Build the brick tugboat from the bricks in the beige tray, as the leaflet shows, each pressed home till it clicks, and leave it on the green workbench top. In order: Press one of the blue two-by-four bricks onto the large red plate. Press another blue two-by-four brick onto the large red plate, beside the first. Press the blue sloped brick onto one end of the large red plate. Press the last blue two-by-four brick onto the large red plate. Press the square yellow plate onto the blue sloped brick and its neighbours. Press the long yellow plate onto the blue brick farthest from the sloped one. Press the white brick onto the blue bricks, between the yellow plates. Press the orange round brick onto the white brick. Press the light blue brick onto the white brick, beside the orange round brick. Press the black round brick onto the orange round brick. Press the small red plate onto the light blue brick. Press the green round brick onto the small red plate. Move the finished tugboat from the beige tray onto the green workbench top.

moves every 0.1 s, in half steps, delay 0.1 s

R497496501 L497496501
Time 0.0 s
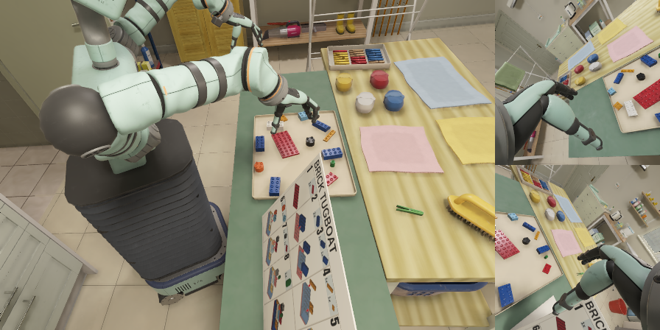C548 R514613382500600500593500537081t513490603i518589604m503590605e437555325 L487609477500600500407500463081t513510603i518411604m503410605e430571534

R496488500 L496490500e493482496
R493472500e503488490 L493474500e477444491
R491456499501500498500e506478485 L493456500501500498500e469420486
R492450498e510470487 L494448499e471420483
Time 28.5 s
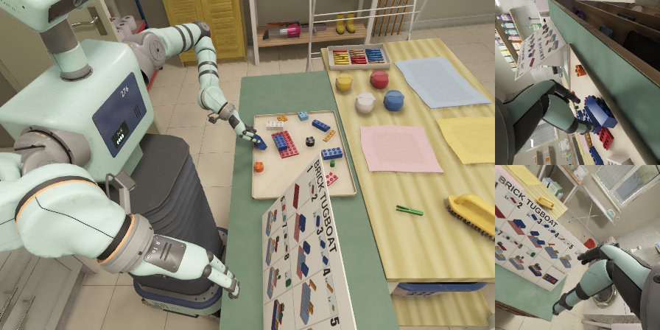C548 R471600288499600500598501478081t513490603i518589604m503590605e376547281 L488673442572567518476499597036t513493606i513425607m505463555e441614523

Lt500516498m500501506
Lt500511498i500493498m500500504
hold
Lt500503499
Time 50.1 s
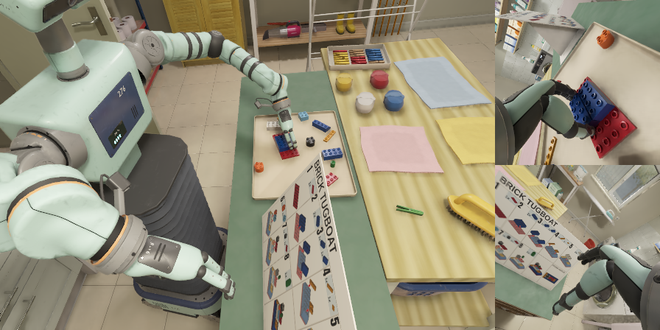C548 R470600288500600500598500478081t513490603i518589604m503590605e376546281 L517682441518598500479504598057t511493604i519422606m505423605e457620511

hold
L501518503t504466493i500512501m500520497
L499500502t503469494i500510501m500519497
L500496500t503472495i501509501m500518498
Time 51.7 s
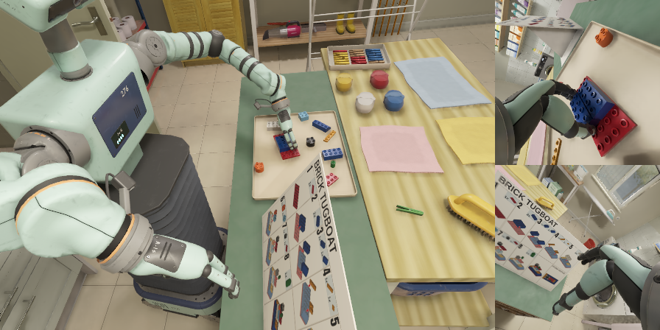C548 R471600288500600500598501478081t513490603i518589604m503590605e376546281 L518681441524597500481505598058t513493604i520421606m506422605e455619512

L500502500
L500502500
hold
hold
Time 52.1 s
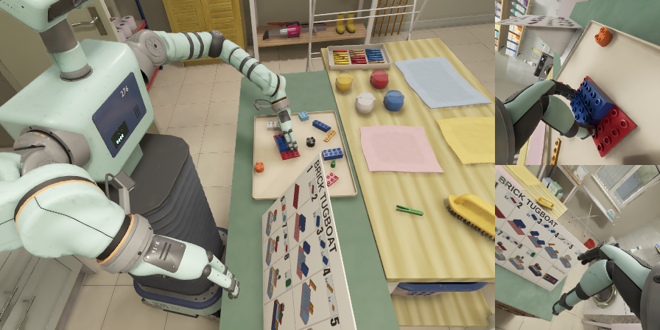C548 R471600288500600500598501478081t513490603i518589604m503590605e376546281 L518682441524597500481504598058t513493604i520422606m506422605e455620512

hold
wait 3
L498496499499502495500
L497490501499502490500
L497492501
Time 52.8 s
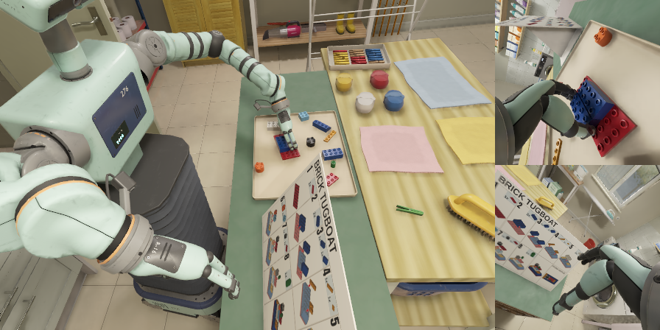C548 R471600288499600500598501478081t513490603i518589604m503590605e376547281 L518681441527596500482505598058t513493605i520421606m506422605e455619513

L498496499498500496500
L498500499
L498502499
hold
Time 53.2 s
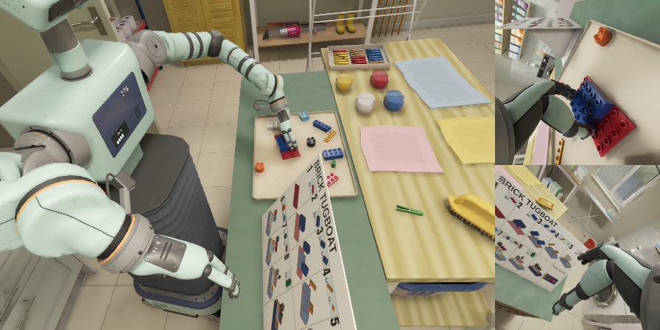C548 R471600288500600500598501478081t513490603i518589604m503590605e376546281 L518681440529596500482506598058t512493605i520422606m506422605e454620513

L500500500
hold
hold
L497498501500500500500t500484498i499505500m500511499
L498496499t500495500i500502500m500504500
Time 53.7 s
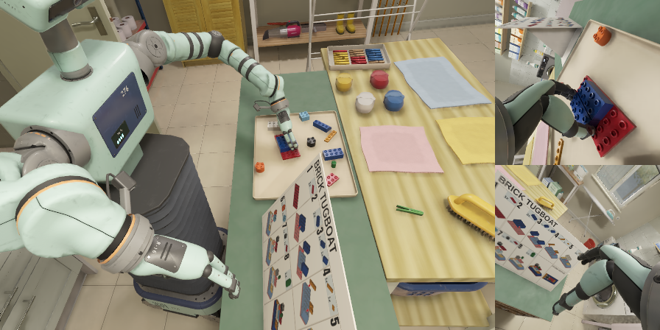C548 R471600288499600500598501478081t513490603i518589604m503590605e376546281 L518681440528596500482505598059t511493604i520421606m506422605e454620513

L500494500t500501500i500499500m500499500
L499490502t500501500i500498500
L497470501t500501500i500498500m500498500
L499454497500500500500t500502500i500497500m500498500
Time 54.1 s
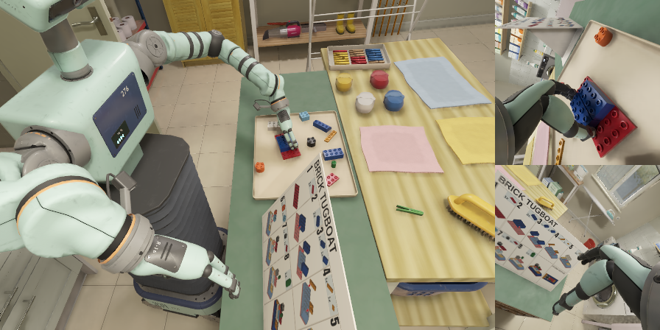C548 R472600288499600500598501478081t513490603i518589604m503590605e376546281 L519679440528596500482506598063t512495604i520420606m506420605e455618513

L505466484500500512500t500506500i500496500m500495500
L507488469500500523500t501508500i500496500m500497500
L511498462500500528500m499500500
L511500462500500528500t501503500i500501500m500501500
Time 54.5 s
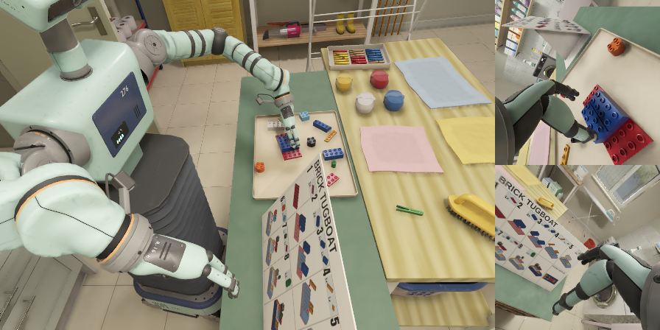C548 R471600288499600500598501478081t513490603i518589604m503590605e376546281 L520675435514599500481503598074t512503604i520416606m506417605e461617508

L508498467500500523500i500501500m500501500
L504498474500500519500i501499499
L501506487
L499516497i501496498
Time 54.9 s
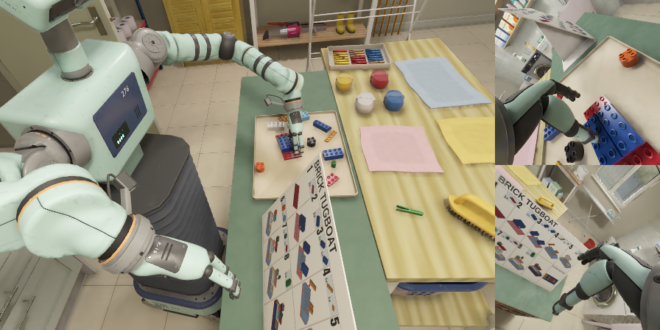C548 R472600288499600500598501478081t513490603i518589604m503590605e376546281 L521676429500600500481500598072t513504604i520420607m506418605e467619502

L497520501
L498520503500500500500i500496498
L500528504
L499536506t500497500
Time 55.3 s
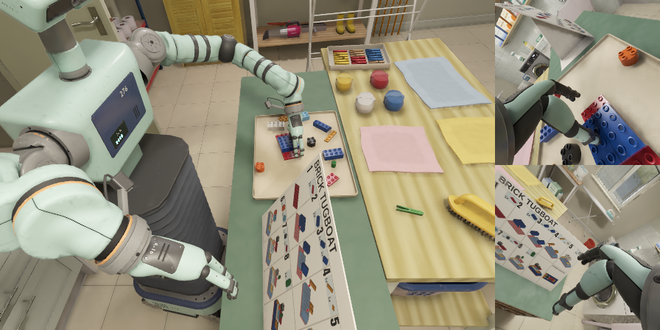C548 R470600288500600501598500478081t513490603i518589604m503590605e376546281 L521678428500600502481499598076t513507604i520419607m506418605e468620500

L499536509t500495501
L500530512t501493502
L499504513t501492502
L497478512t501491502
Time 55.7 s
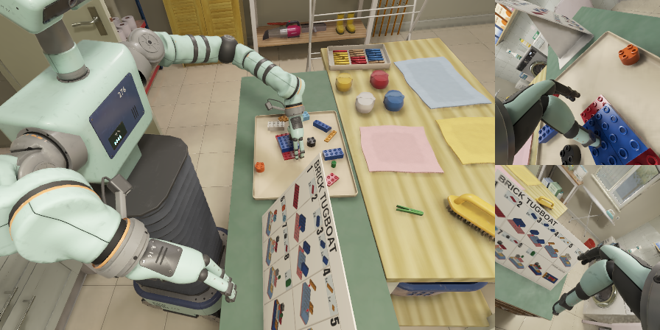C548 R471601288500600501598501478081t513490603i518589604m503590605e377546281 L521678429500600504481496598074t513505604i520419607m506418605e468619500

L499476506t500494501
Lt500499500
L494490499t499503499
L495492497
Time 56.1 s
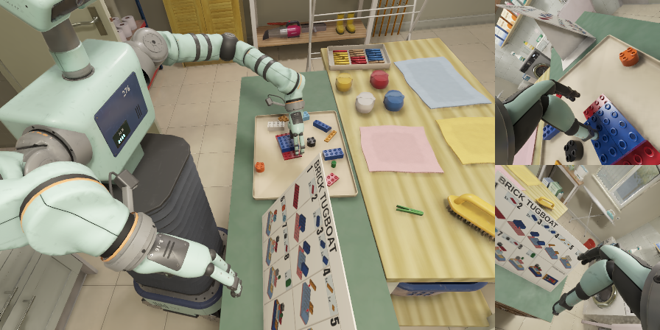C548 R472600289500600500598501478081t513490603i518589604m503590605e376547281 L521675430500600500481500598070t513501605i520419607m506418605e467618502

L500496500m500501500
L508492510500496500500i500499499
L517486519500490500500i500499499
L529490533498484499500i500498498
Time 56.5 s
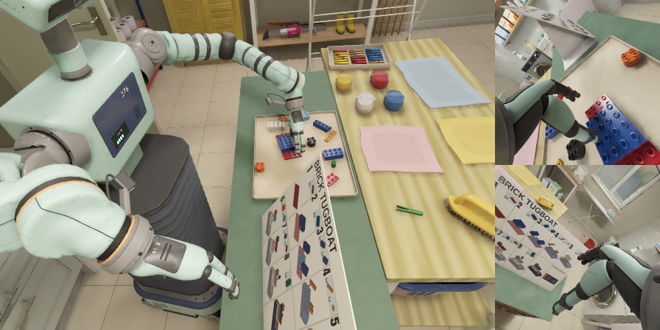C548 R472600288499600500598501478081t513490603i518589604m503590605e376546281 L523674431500600500478500597071t512503604i520421607m505418605e467617502

L540496547498478499500i500497498
L548500556500472500500i500496498
L557504561500468500500t500496501i500493498m500502500
L559504565500468500500t500492501i500495499m500504500
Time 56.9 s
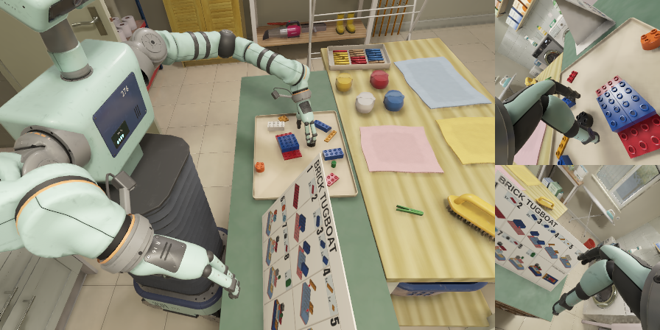C548 R471600288500600500598501478081t513490603i518589604m503590605e376546281 L534674443500600499458501591070t512502604i519420607m505419605e466617504

L559502565501468498500t500501500i501497498m500499500
L555502560501470498500t500503500m500498500
L547502554501472498500i501501499
L540500542501478498500
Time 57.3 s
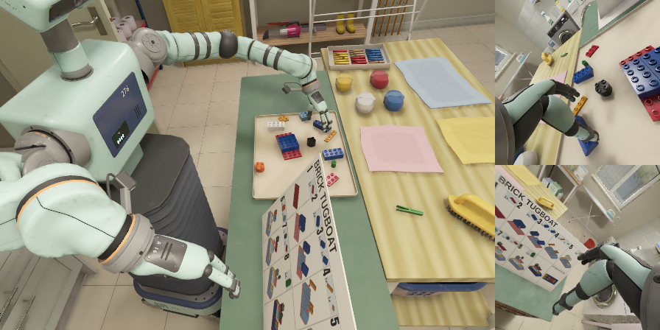C548 R472600288499600500598501478081t513490603i518589604m503590605e376546281 L546675456500600499439501579072t512503605i520418605m505419605e468617502

L532498533501484498500i500501500
L515500518501490498500
L503502507
hold
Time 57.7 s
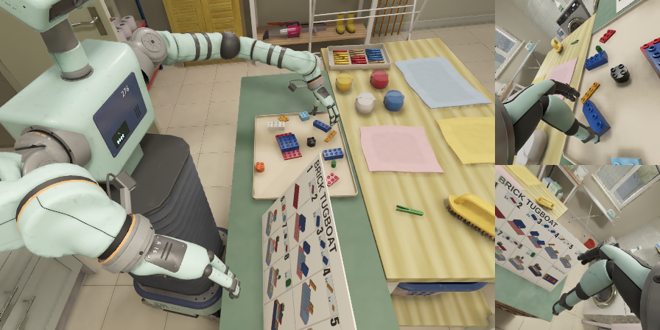C548 R472600288499600500598501478081t513490603i518589604m503590605e376546281 L551676461501600500433501574071t512503605i520419605m505419605e469617501

hold
L497498498
hold
hold
hold
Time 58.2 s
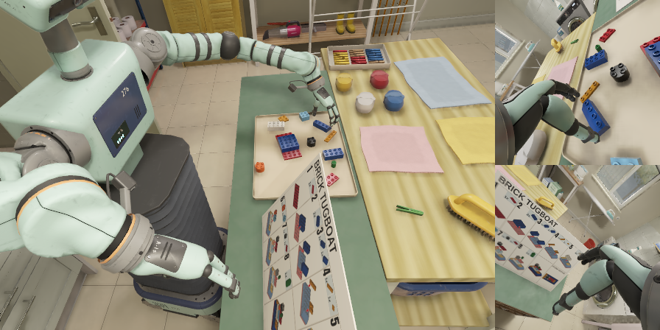C548 R471600288499600500598501478081t513490603i518589604m503590605e376546281 L551676461501600500433501574071t512503605i520419605m505419605e469617501

L497516501
L496534502501502503500
L497528501
L497512501500500500500
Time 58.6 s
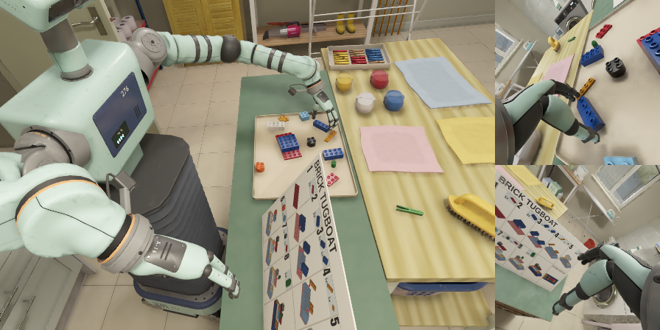C548 R471600288499600500598501478081t513490603i518589604m503590605e376546281 L551682461499600500433500575071t512503605i520419605m505419605e469620499

L495504504
L491500507
L491500507
L495502504
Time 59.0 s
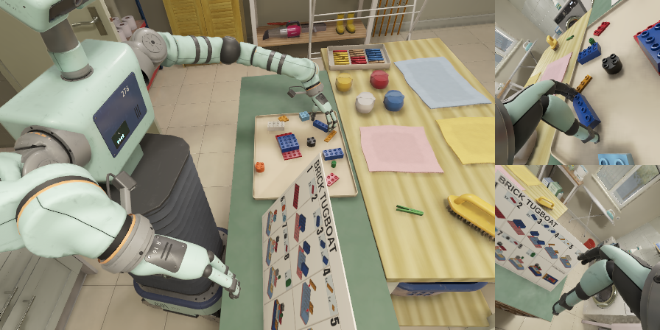C548 R471600288499600500598501478081t513490603i518589604m503590605e376546281 L550683462500600500433500574071t512503605i520419605m505419605e468621500

L496502502
hold
hold
hold
Lt500497500i500505500m500505500
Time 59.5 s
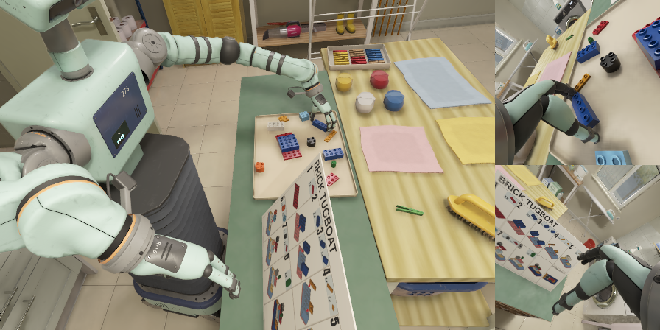C548 R472600288499600500598501478081t513490603i518589604m503590605e376546281 L549684462500600500433500574071t512503605i520419605m505419605e468621500

hold
Li500505500m500505500
Lt500498499i500505500m500505500
Lt500497500i500505500m500505500
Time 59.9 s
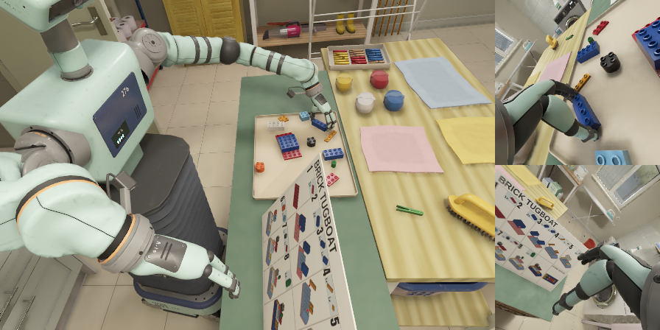C548 R471600288499600500598501478081t513490603i518589604m503590605e376546281 L549684462500600500433500574062t513500605i520425605m505424605e468621500

Lt500501500i500505500m500505500
Lt500496500i500501500m500501500
Lt500488500i499503500m500503499
Lt501481500i499505500m500505499
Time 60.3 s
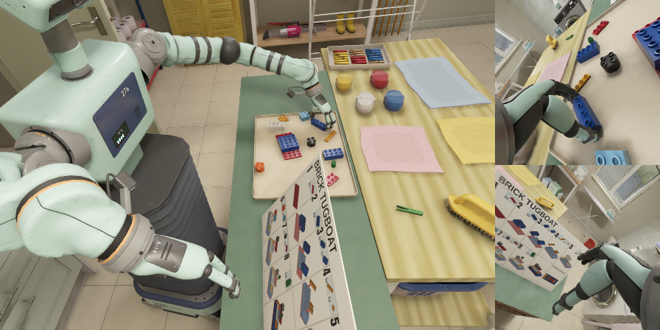C548 R471600288499600500598501478081t513490603i518589604m503590605e376546281 L549684462500600500433500574060t513499604i520427605m505426605e468621500

Lt501482500i499508500m500508499
L494490499500494500500t501482500i500510500m500510499
L484480495500486500500e490476524
L466474491501474498500
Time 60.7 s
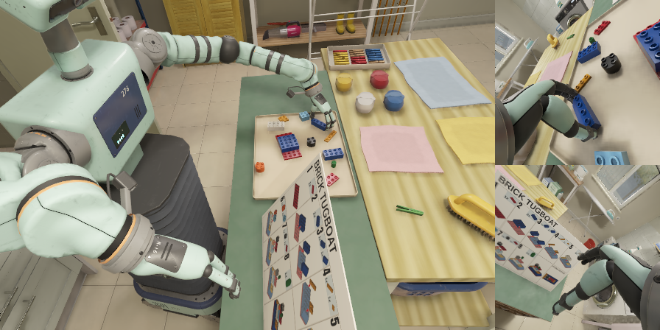C548 R472600288499600500598501478081t513490603i518589604m503590605e376547281 L548682462500600500429500571058t513498605i520427605m506427605e467619502

L446474485501460498500
L429476479499450502500
L422476475499444502500
L420476474499440502500
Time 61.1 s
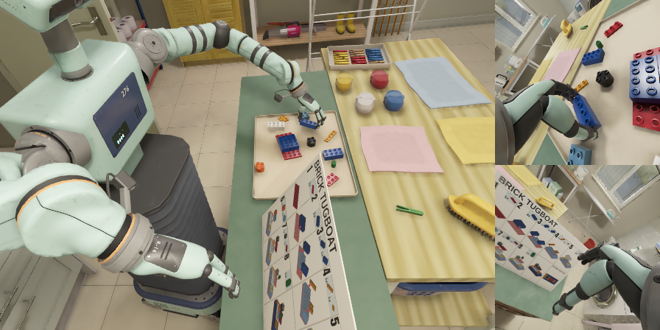C548 R471600289499600500598501478081t513490603i518589604m503590605e376547281 L534677458500600501409499542058t513498605i520427605m506427605e460610513

L422474475498438499500
L426474475498440499500
L432476478500446500500
L446486482500456500500
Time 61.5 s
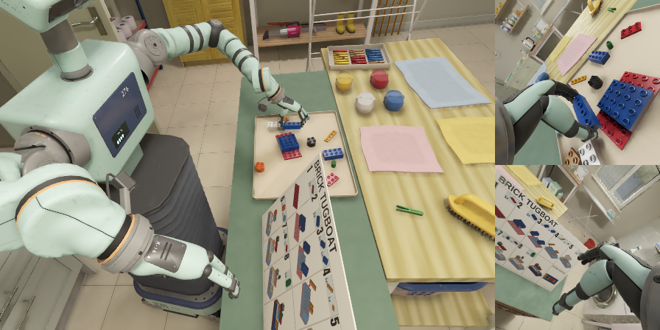C548 R471600288499600500598501478081t513490603i518589604m503590605e376547281 L518672452501600500400501499058t513498605i520427605m506427605e456612515

L465506489499468502500
L482514494499480502500
L494510499
L497504501
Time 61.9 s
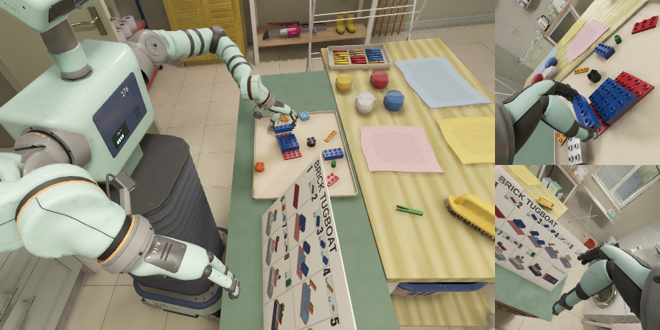C548 R471600288499600500598501478081t513490603i518589604m503590605e376547281 L513674451500600500402500482058t513498605i520427605m506427605e457617513

L497502501
hold
hold
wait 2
L503498502498498499500
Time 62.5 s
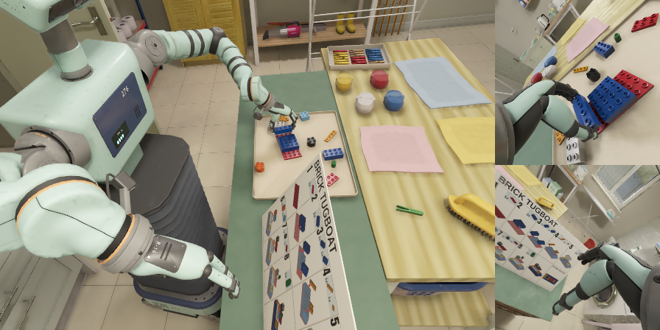C548 R471600288499600500598501478081t513490603i518589604m503590605e376547281 L513675451500600500402500482058t513498605i520427605m506427605e456617513

L510498503499494497500
L506506501499496497500
L500514500
L497522501
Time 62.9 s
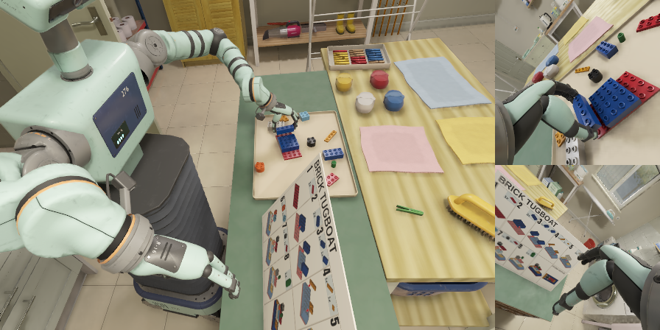C548 R471600288499600500598501478081t513490603i518589604m503590605e376547281 L515676451501600499402501480058t513498605i520427605m506427605e456619512

L498524499
L498516499
L498506499
L498502499
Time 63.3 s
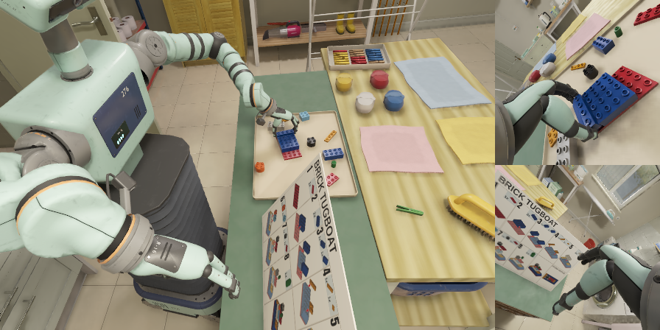C548 R471600288499600500598501478081t513490603i518589604m503590605e376547281 L515681451501600499402501480058t513498605i520427605m506427605e456621511

L500504500
hold
L499500502
hold
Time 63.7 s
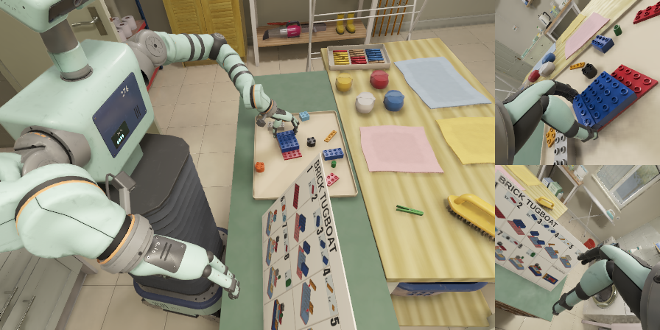C548 R471600288500600500598501478081t513490603i518589604m503590605e376547281 L515682451502600499402501480058t513499605i520428605m506427605e456622511

hold
L499498502t501491500i499504500m500504500
L500496500t499500500i500500501m500501500
L498494499t500501500i500499500m500499500
L497490501t500501500i500498500m500498500
L497470501t500501500i500498499m500497500
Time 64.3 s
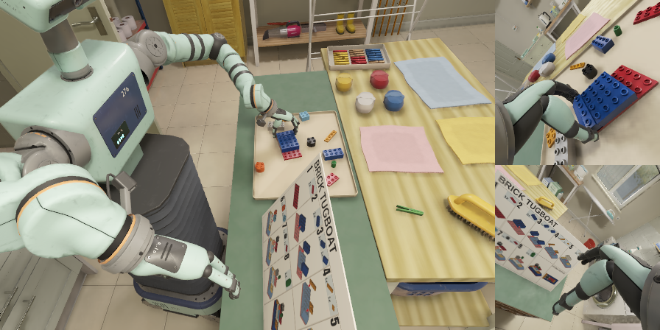C548 R472600288499600500598501478081t513490603i518589604m503590605e376547281 L515681451501600499402501480062t513501604i520426606m506426605e456621511

L502452501t500502500i500497500m500497500
L519464504t500504500i500493500m500493500
L535488507501500503500t500502500
L542500508
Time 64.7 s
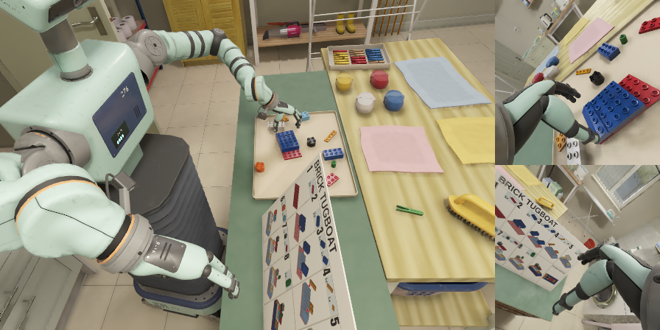C548 R471600288500600500598501478081t513490603i518589604m503590605e376547281 L519675451501600499402501480072t513504604i520420606m506420605e458618511

L540502507502500501500t500499500
L525508505
L505516503
L497518501
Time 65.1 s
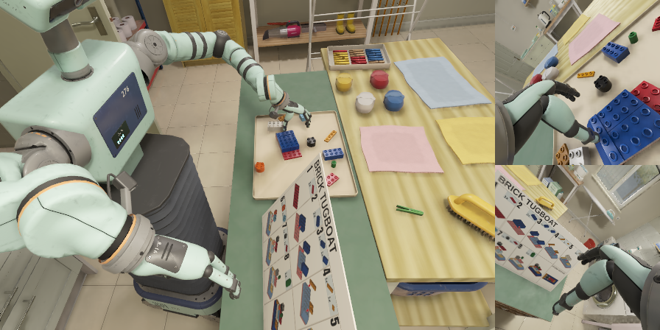C548 R472600288499600500598501478081t513490603i518589604m503590605e376547281 L525677452500600500402500480072t512503604i520419606m506418605e460619509

L497518501
L497524501
L496528502
L495528501t502498501
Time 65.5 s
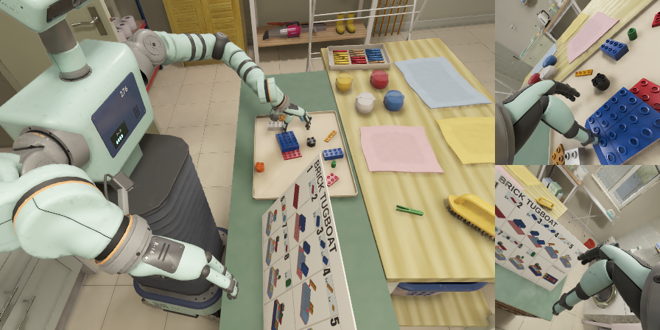C548 R471600288500600500598500478081t513490603i518589604m503590605e376546281 L525679452499600500402499480074t511505604i520419606m506418605e460620508

L495522501
L493498503t503497502
L493474503t504496501e500484507
L496470502
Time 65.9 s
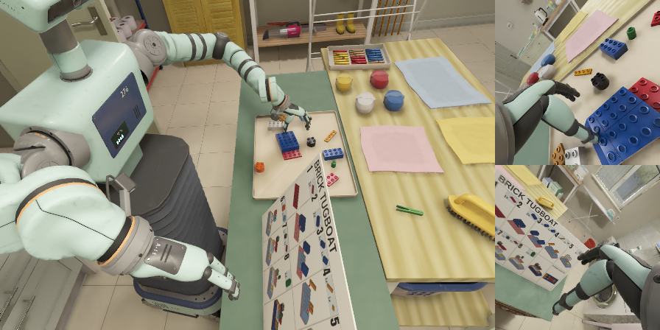C548 R472601288499600500598501478081t513490603i518589604m503590605e376547281 L525677452498600500402498480072t513503605i520419606m506418605e460619509

Lt501500500
L496492500t499502500
hold
L501496498t499500499
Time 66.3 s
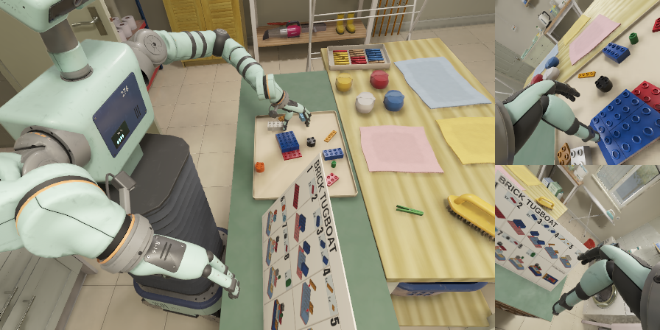C548 R471600288500600500598501478081t513490603i518589604m503590605e376547281 L524675452500600500402500480072t513503605i520419606m506418605e460618509

L507490492t500497500i500501500m499502500
L515486483500502500500t500500499i499500500m499500500
L527490470
L539496458500504500500i500499500
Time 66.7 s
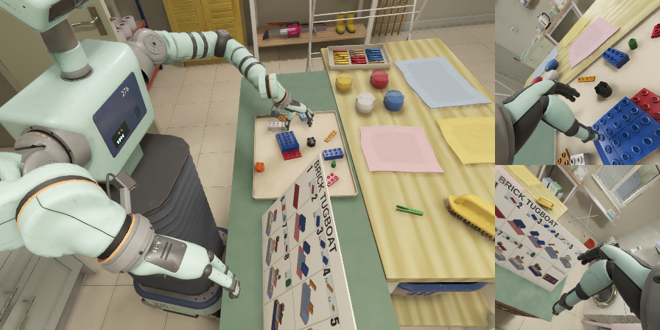C548 R471600288499600500598501478081t513490603i518589604m503590605e376547281 L528674449500600500402500481071t513502604i520419606m505419605e464619506

L548502447500506500500
L554502441
L556502438500504500500
L555502439501506498500
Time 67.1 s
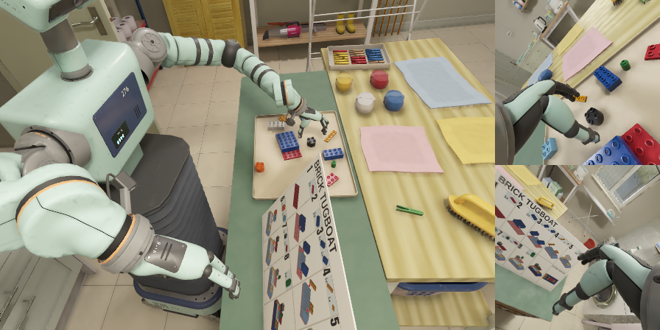C548 R472600288499600500598501478081t513490603i518589604m503590605e376546281 L540675436499600501401499484072t513503604i520418606m505418605e472623492

L550500443499506497500
L544500449499504497500
L536500459499504497500
L528500468
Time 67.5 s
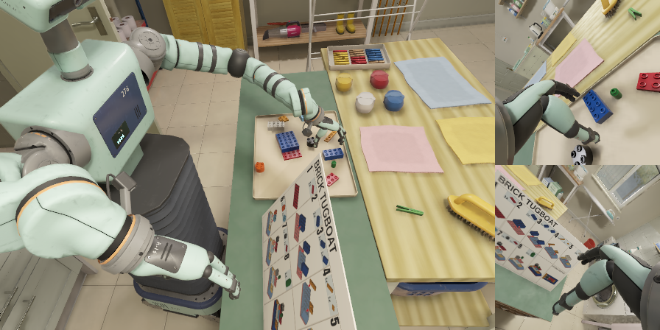C548 R471600288499600500598501478081t513490603i518589604m503590605e376546281 L551675424500600501401500488072t513503604i520418606m505418605e479624478

L516502484
hold
L499500502
L496500502
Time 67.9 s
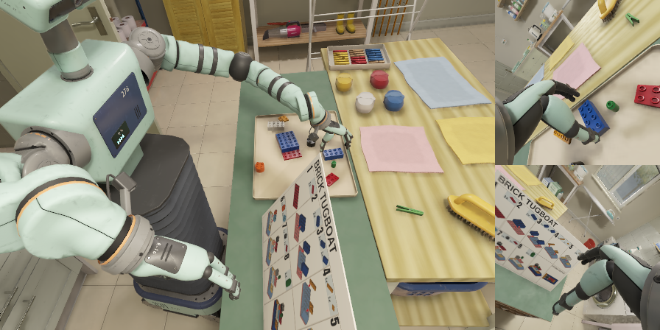C548 R471600288499600500598501478081t513490603i518589604m503590605e376547281 L553676422500600501401500488072t513503604i520418606m505418605e480624475

hold
hold
hold
L496512502499502502500
L495524504499504502500
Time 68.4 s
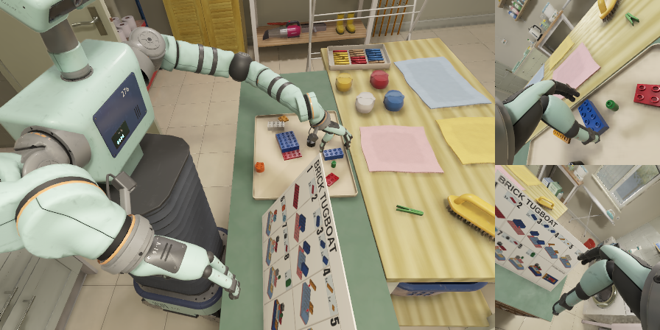C548 R471600288499600500598501478081t513490603i518589604m503590605e376547281 L553677422500600500401500489072t513503604i520418606m505418605e479625475

L495520504
L496512502
L493506500
L488500500
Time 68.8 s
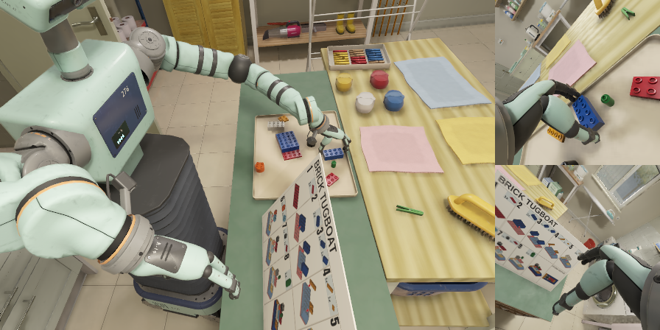C548 R471600288499600500598501478081t513490603i518589604m503590605e376547281 L552681423499600500400499490072t513503604i520418606m505418605e478627475

L490500501
L493504503e502498501
hold
L497498501
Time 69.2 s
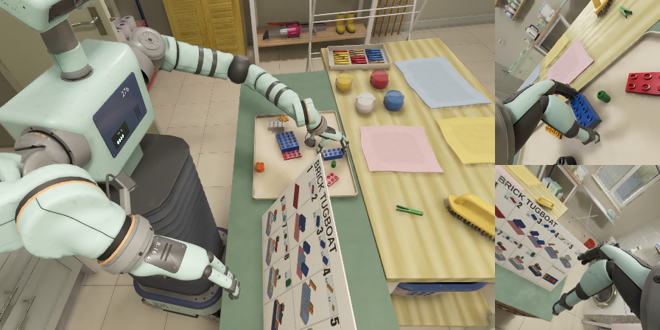C548 R471600288499600500598501478081t513490603i518589604m503590605e376547281 L551683423500600500400500490072t513503604i520418606m505418605e478627476

hold
hold
Lt500495500i500502500m500503500
Lt500493500i500504500m500505500
Lt500493500i500504500
